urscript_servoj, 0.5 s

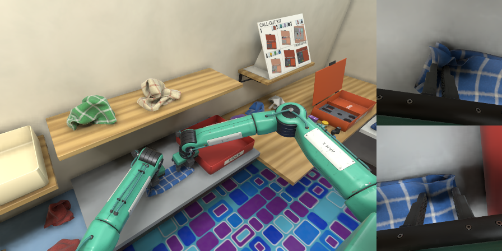R joints 101 17 -115 77 -88 63 -120, 731 -74 858, 26 0 -96, 1 -100 0, 44. L joints 82 23 -84 79 70 -83 56, 727 96 860, 25 0 -97, 1 -100 0, 8. Torso joints 547. Base. Camera 183 281 1605, 64 -46 -61, -58 -81 -1
servoj([1.7598, 0.3052, -2.0029, 1.3450, -1.5430, 1.1055, -2.0977]) # right
rq_move(154) # right
servoj([1.4335, 0.4025, -1.4651, 1.3730, 1.2250, -1.4495, 0.9861]) # left
rq_move(235) # left
set_torso([0.547])
set_base([0.000, 0.000, 0.0000])

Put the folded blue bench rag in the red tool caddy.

servoj([1.7621, 0.3077, -2.0026, 1.3498, -1.5428, 1.1073, -2.0959]) # right
rq_move(145) # right
rq_move(245) # left
